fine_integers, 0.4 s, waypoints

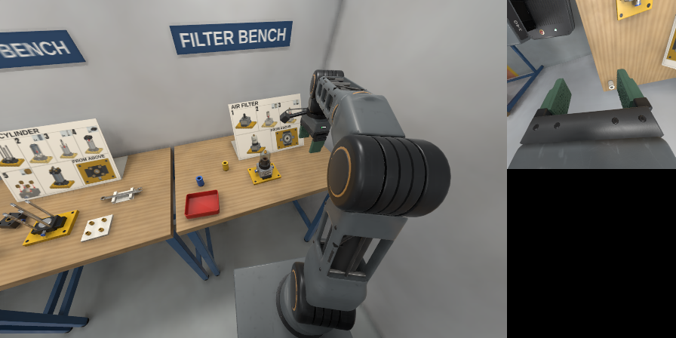R 463 -114 301, 0 0 -100, 100 6 0, 76. Camera 19 154 659, 69 -11 -72, -16 -99 0
46324,-11423,30119,21506,22890,-89,7600

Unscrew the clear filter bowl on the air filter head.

54386,-4063,26637,26764,16370,146,7600
